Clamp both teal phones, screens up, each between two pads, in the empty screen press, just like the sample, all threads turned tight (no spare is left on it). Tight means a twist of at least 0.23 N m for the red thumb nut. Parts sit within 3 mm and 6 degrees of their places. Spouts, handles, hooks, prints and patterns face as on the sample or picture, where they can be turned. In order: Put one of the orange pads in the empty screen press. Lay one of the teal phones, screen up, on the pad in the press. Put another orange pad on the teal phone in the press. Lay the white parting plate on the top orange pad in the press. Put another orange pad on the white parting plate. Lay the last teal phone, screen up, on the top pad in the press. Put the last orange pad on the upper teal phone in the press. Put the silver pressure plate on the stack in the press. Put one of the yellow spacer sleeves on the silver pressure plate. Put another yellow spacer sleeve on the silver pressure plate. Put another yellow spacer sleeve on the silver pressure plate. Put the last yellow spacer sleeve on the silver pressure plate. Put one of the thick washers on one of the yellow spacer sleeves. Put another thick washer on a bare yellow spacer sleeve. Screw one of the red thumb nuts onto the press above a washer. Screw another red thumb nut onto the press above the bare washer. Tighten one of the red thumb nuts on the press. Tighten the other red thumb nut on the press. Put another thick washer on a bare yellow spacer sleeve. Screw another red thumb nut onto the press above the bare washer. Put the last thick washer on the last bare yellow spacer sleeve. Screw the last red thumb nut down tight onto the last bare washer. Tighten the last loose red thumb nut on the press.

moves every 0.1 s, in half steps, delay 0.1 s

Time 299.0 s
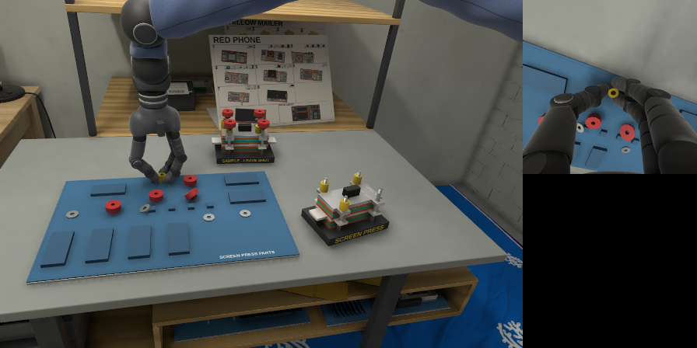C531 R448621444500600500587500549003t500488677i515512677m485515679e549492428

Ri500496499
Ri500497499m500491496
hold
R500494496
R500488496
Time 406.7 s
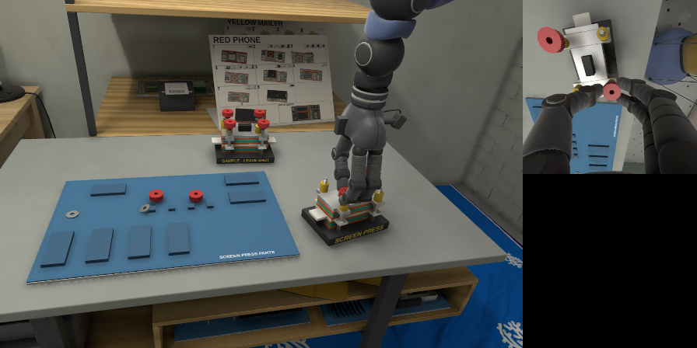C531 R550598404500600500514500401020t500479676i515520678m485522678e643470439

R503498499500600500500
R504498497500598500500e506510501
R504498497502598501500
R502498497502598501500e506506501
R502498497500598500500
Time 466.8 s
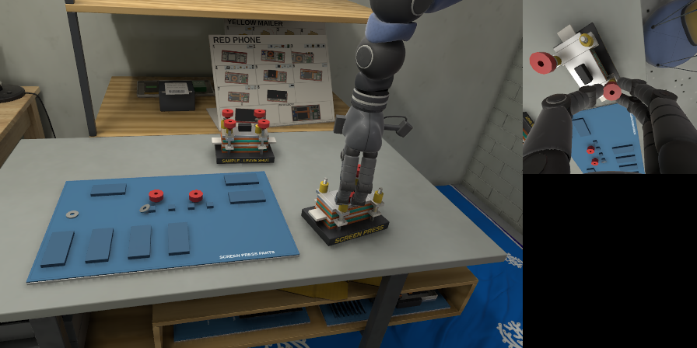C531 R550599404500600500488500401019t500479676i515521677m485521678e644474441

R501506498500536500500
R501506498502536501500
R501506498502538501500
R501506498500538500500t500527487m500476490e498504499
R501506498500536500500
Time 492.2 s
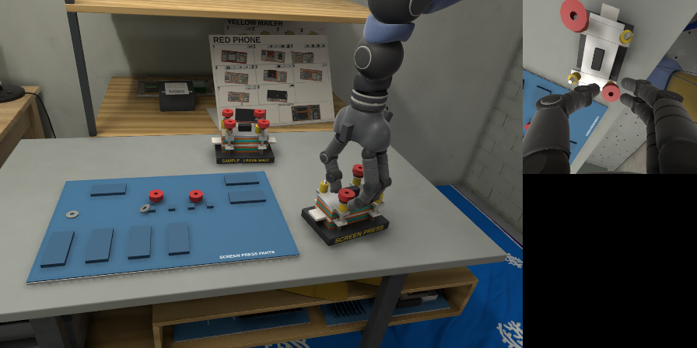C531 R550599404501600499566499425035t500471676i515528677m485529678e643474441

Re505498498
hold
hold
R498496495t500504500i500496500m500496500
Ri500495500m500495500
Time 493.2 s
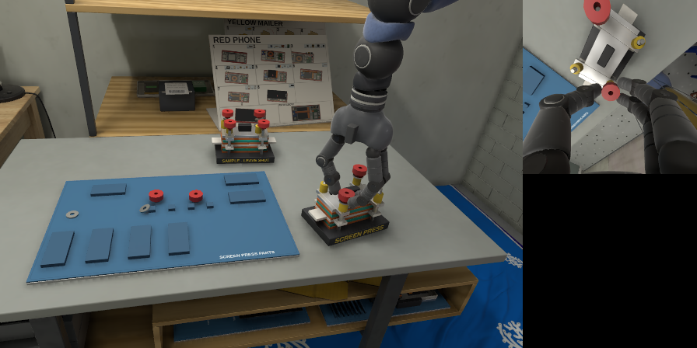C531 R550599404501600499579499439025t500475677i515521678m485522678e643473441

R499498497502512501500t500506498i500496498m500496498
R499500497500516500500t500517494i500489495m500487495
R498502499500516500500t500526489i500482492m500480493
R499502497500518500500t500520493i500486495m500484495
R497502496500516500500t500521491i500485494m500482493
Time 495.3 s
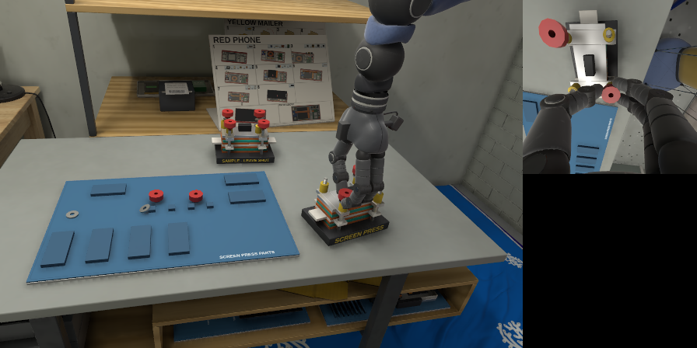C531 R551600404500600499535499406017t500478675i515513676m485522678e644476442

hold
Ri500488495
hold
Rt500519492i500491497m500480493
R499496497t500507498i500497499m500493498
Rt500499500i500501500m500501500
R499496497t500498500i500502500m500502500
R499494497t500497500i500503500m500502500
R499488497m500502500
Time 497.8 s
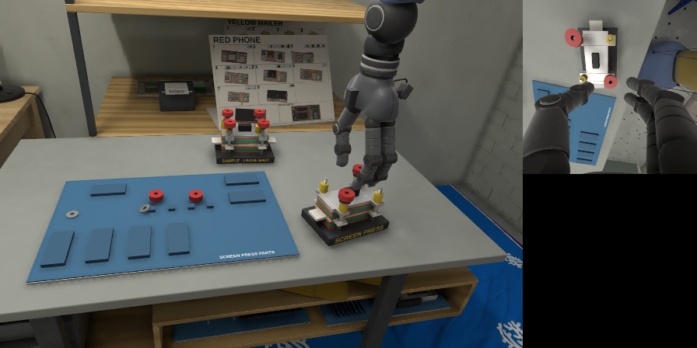C531 R551584404500600501537500407070t500453682i515545683m485546684e648467437

Rt500467494m500534494
Rt500480494i500521495m500520495
Rt500490496
hold
R497498496t500504500i500497500m500497500
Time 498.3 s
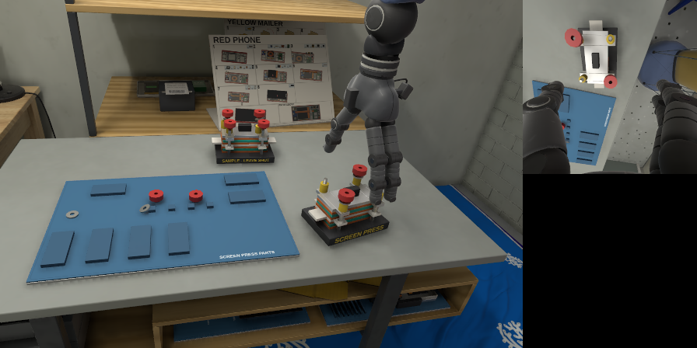C531 R551584404500600501537500407152t500408677i515590678m485590678e648467437

R486498497t500513500i500488500m500488500
R469498499
R441498499t500510499i500490499m500490499
R416498499t500507499i500490499m500490499e420490508
R398496498t500507500i500489500m500490500e403488506
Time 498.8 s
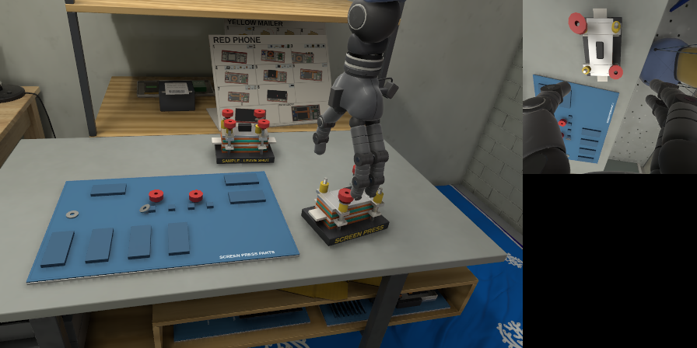C531 R542584405500600500537500407131t500422676i515576678m485576678e640466439

R391496499t500506500i500488500m500489500e398492503
R386496498t500506500i500488500m500488500e397496500
R386496498t500507500i500488500m500489500e399498496
R386496498t500508500i500488500m500488500e400502495
R386498498t500509500i500488500m500488500e400504490
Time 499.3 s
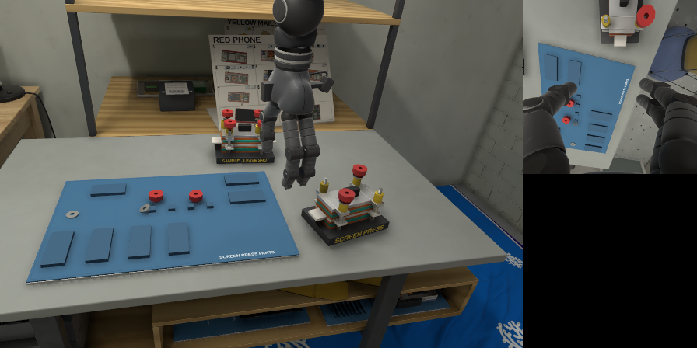C531 R513584405501600500537500407103t500433676i515558678m485558678e612463438

R387498501t500509500i500488496m500488498e404504488
R387498501t500509500i500488490m500488491e404506483
R388496499t500509500i500487483m500488486e406508480
R386496498t500509500i500488486m500488485e406510475
R386496498501502503500t500512493i500489492m500489490e406508471
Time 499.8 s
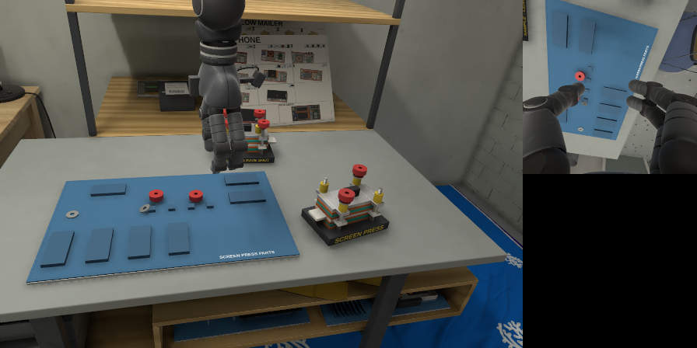C531 R483584406501600500537500407068t500447677i515536665m485538667e584463434

R388498499t500512488i500497498m500492495
R388500499t500512485i500496500m500497499
R388504499t500512488m500497500
R388514499t500509493
R393528500t500504500m500499500
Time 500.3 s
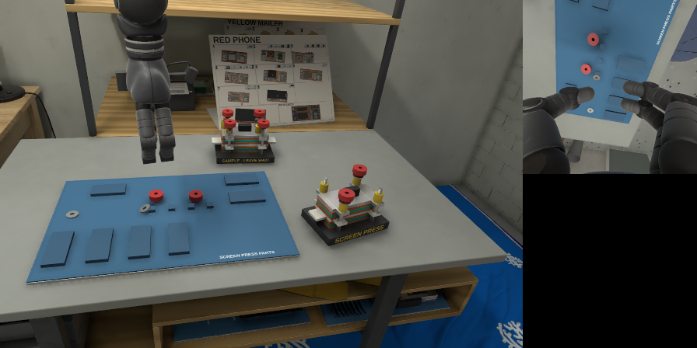C531 R453585407501600500536499407039t500467660i515528660m485528660e559466425

R396542502t500498503i500495498m500496498
R403554501t500494502i500499500m500499500e407548453
R410564500t500504498i500499500
R418572500t500505498i500502501m500502501
R427574500t500505498
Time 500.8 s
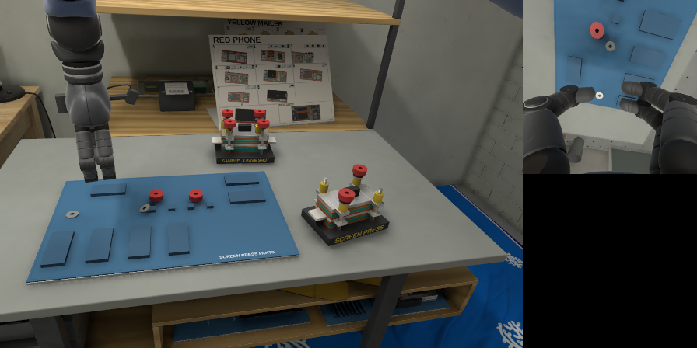C531 R427599407501600500536499407036t500468660i515526660m485526660e534477412

R433574501
R443562500
R457548499
R474530502
R485518498
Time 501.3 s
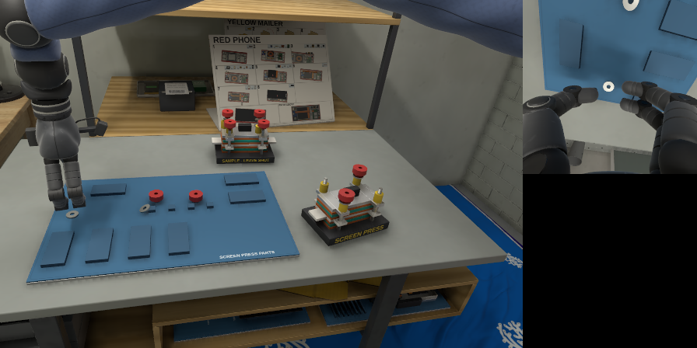C531 R412615408501600500536500407034t500471659i515527660m485527660e518492402

R493506501
hold
R501498498
hold
hold
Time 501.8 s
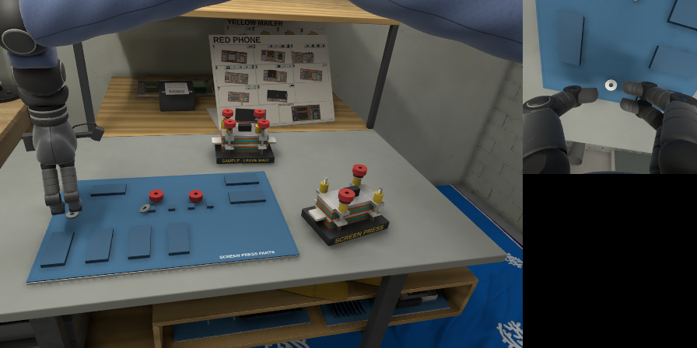C531 R411617408500600500537500407034t500471659i515527660m485527660e516495400

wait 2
R501500498
R501504498
R500508496
R500508496
R500510496
R501510498
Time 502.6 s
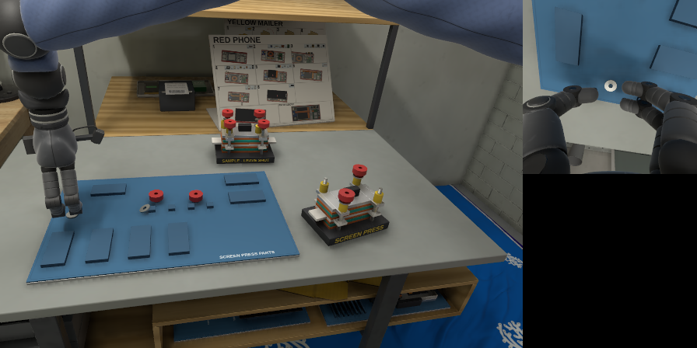C531 R411619408500600500537500407034t500471659i515527660m485527660e515496400

R502510497
R502508497
R502508497
R501510498
R501510498
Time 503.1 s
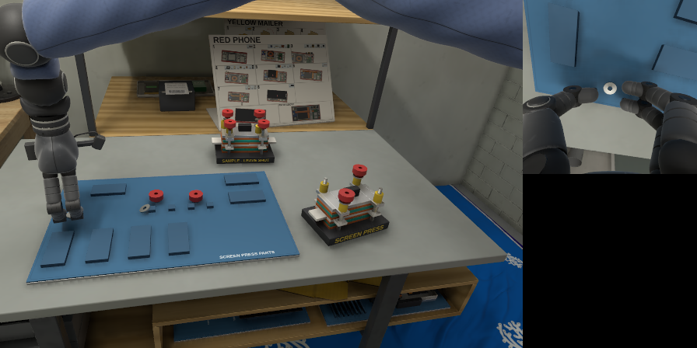C531 R411622407500600500537500407034t500471659i515527660m485527660e515498401

R501508498
R501508498
R501508498
R501510498
R501508498
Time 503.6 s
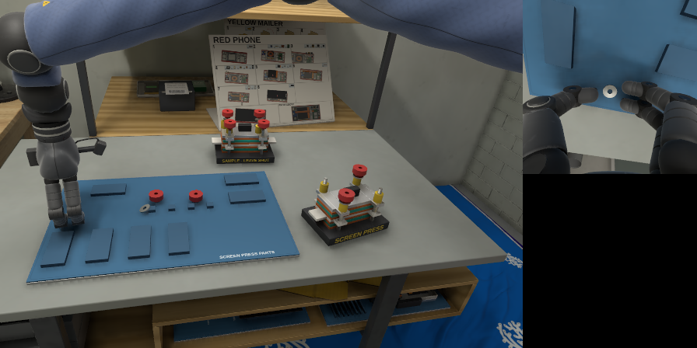C531 R411625407500600500537500407034t500471659i515527660m485527660e515500401

R501506498
R501498498
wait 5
Rt500501500i500499500m500498500
Rt500505500i500495500m500495500
hold
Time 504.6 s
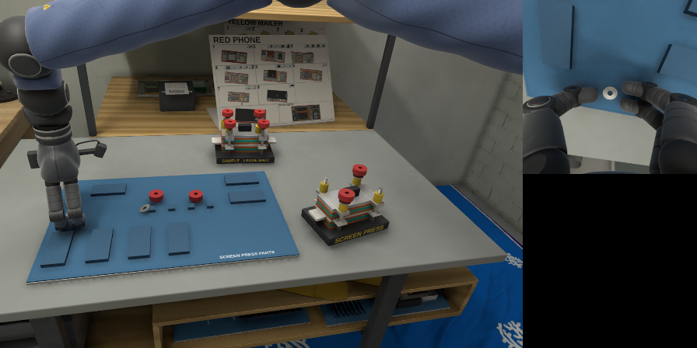C531 R411626408500600500537500407033t500471659i515527660m485527660e515501401

Rt500504500i500495500m500495500
Rt500503500i500495500m500495500
Ri500495500m500495500
Rt500503500i500495500m500495500
Rt500503500i500495500m500495500
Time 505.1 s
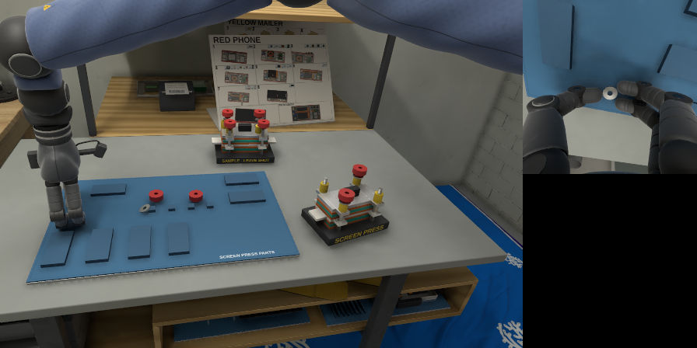C531 R411626408500600500537500407020t500477659i515519660m485519660e515501401

Rt500504500i500495500m500495500
Rt500504500i500495500m500495500
Rt500504500i500495500m500495500
Rt500500499i500499500m500499500
R499500497t500502498i500499499m500499499
Rt500503497i500498498m500498498
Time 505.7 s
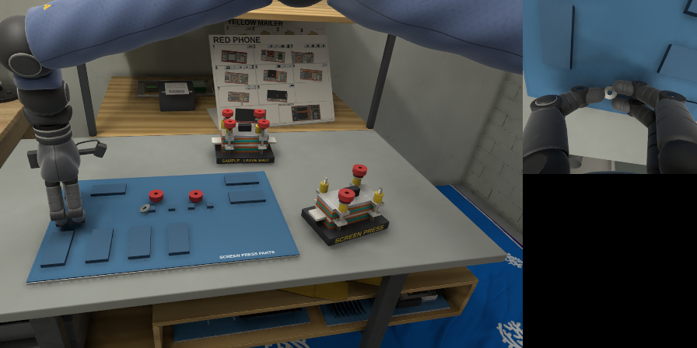C531 R411626408500600500537500407010t500481660i515514661m485513661e515501401

Rt500503498
R502500497t500504499i500497499m500497499
hold
hold
R501500498t500504498
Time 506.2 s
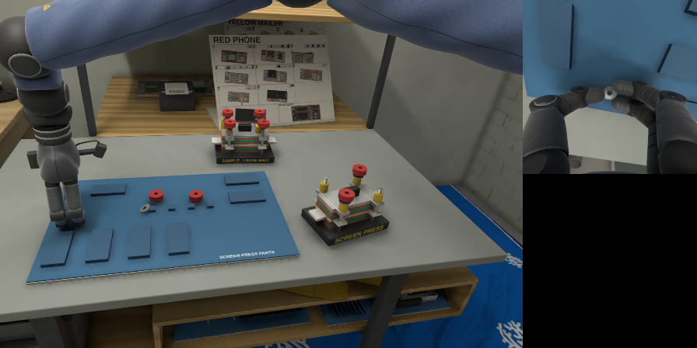C531 R411626408500600500537500407010t500481659i515514660m485513660e515501401

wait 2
R501492498
R501484498
R501462498
R502440497
R502414497
R502398497
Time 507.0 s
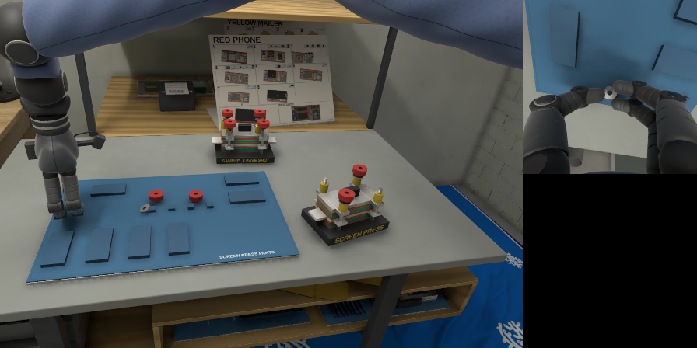C531 R411619408500600501536501407010t500481659i515514660m485514660e516496401

R507388499500504500500
R517390498498508499500
R541402500499512497500e536438513
R564416504501514498500e553428525
R587440508500516500500e573430541
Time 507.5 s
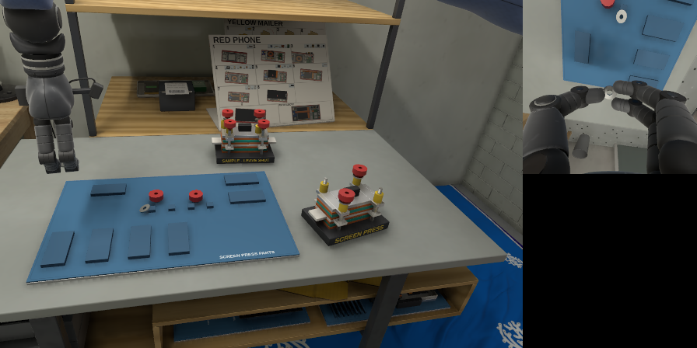C531 R415593408500600501532501405010t500481659i515514660m485514660e523479403

R603464509498516499500e586452555
R611486509498518499500e590478564
R611496509498518499500e592492565
R611500509498518499500e590494560
R612500508499520497500
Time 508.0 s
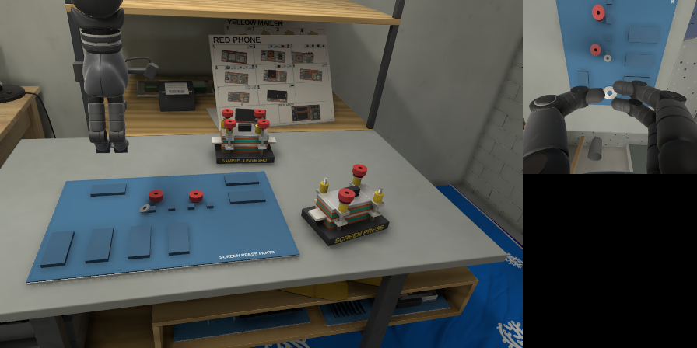C531 R441584410499600501517501401010t500481659i515514660m485514660e547467418

R612500505499520497500
R611500507497520498500
R611500509498522499500
R611500509499522497500e595504539
R611500507499520497500e594502532
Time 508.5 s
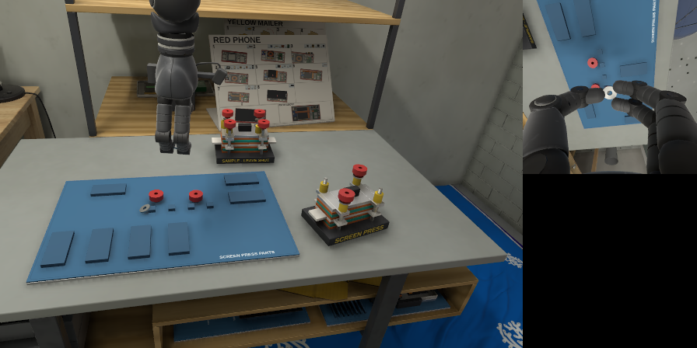C531 R470584413499600501499501400010t500481659i515514660m485513660e573466431

R608498508499520497500e594484520
R610498509498520499500e597470511
R610498509498520499500e599478512
R612500508498518499500e603500516
R610502509499518497500e603512516
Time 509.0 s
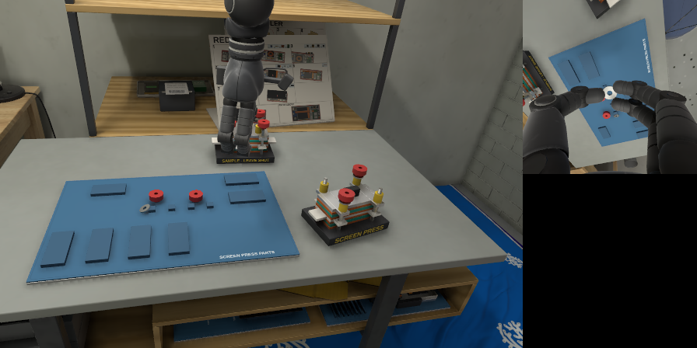C531 R499584415499600501480501402010t500481659i515514660m485513660e600461436

R610508509499518497500e604518515
R608512508499516497500e603520512
R602518506501514498500e600524510
R591520505500512500500e591526505
R578522504499510497500
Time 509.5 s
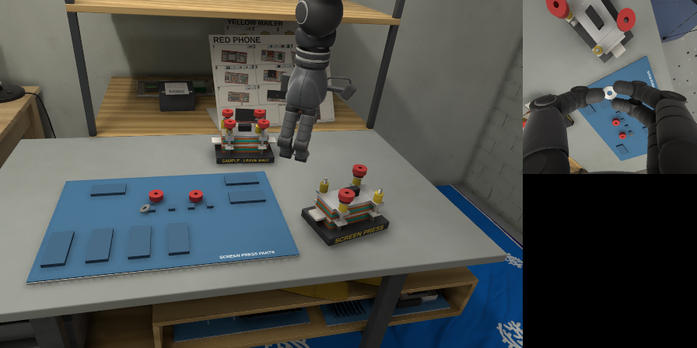C531 R528587418499600501466500406010t500481659i515514660m485513660e628465439

R560518504499508497500
R536512502
R521506500
R510502499
hold
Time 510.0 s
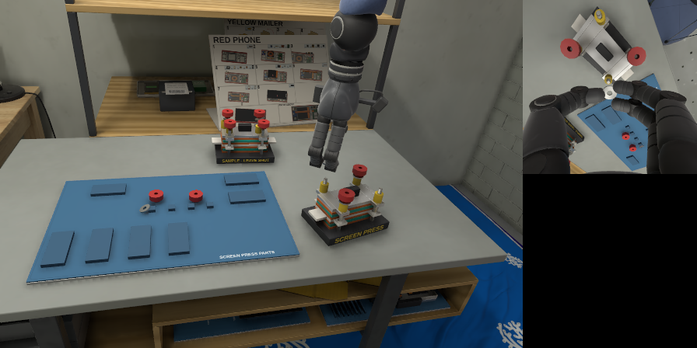C531 R542592419500600500460500408010t500481659i515514660m485513660e641469440

hold
hold
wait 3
R501508498
R501518498
R501530498
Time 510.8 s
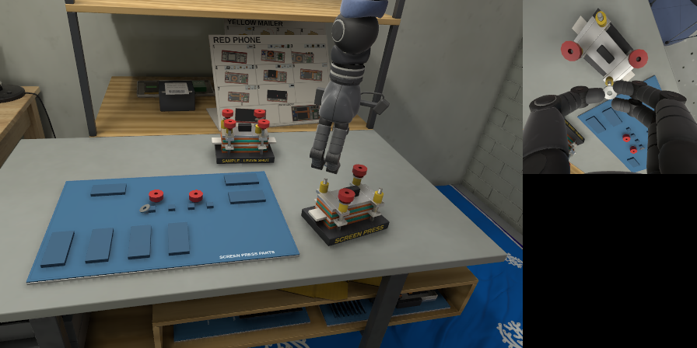C531 R542593419500600500460500408010t500481659i515514660m485513660e641470440

R499532497e498520508
R499526497e499516506
R499514497e504512505
R499504497e505508503
R499500497e503506502
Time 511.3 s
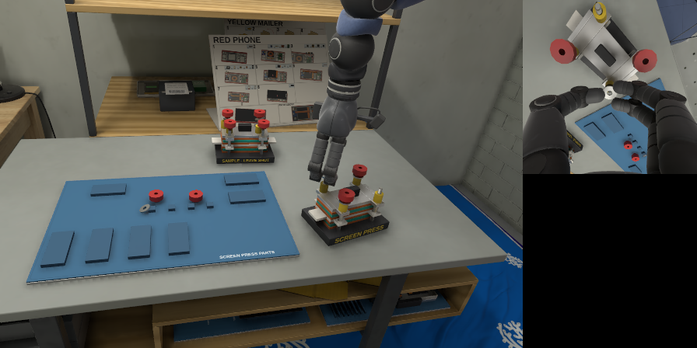C531 R542600420500600500460500408010t500481659i515514660m485513660e640473441

Re502504501
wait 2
R499500497
R499504497
R499508497
R499508497
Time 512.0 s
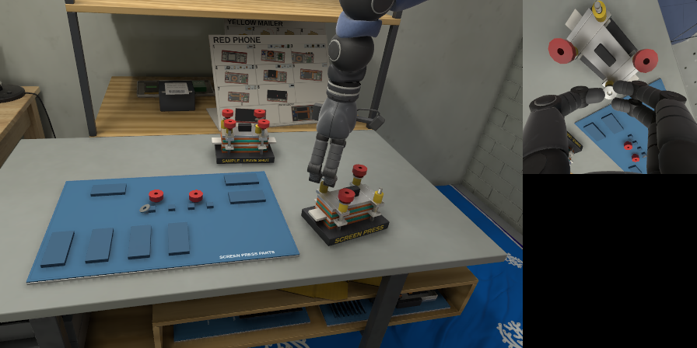C531 R542601420500600500460500408010t500481659i515514660m485513660e639474442

R499508497
R502508497
R502508497
R499504497
R499502497
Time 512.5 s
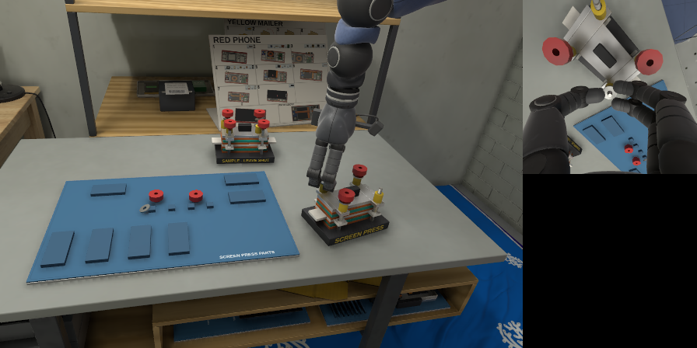C531 R542604420500600500460500408010t500481659i515514660m485514660e639476442

R499500497
hold
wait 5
R499496497
hold
hold
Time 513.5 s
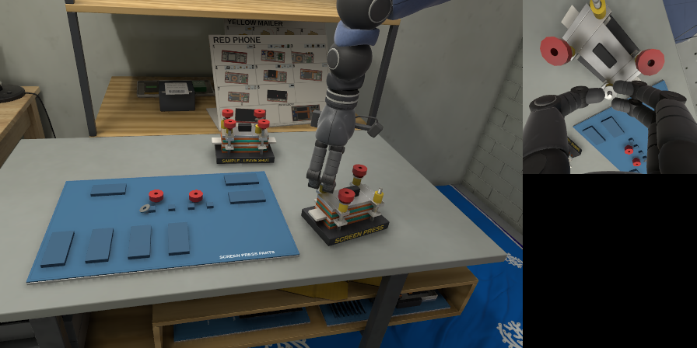C531 R542604420500600500460500408010t500481659i515514660m485514660e638476442

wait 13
Rt500503499i500496498m500496498
hold
hold
R499498497t500502499i500499499m500498499
Rt500500499i500501500m500501500
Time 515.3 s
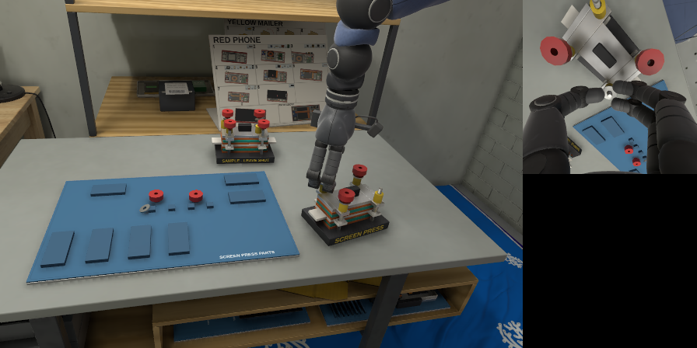C531 R542604420500600500460500408010t500480659i515513660m485513660e638476442

Rt500499500i500502500m500502500
Rt500497500i500503500m500504500
Rt500494500i500508500m500508500
Rt500494500i500510500m500510500
hold
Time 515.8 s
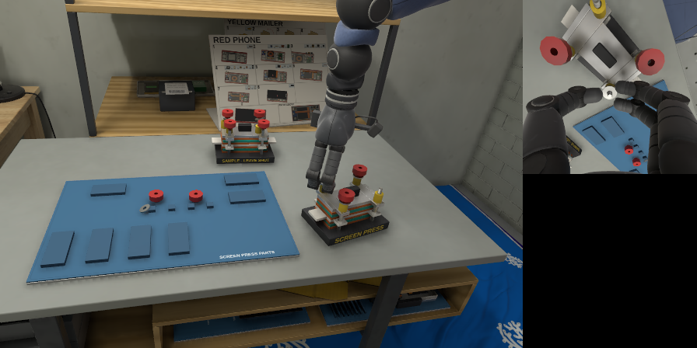C531 R542604420500600500460500408020t500476659i515519660m485519660e638476442

Ri500504500
hold
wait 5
R499488497t500498500i500503500m500503500
R499478497
R500464496
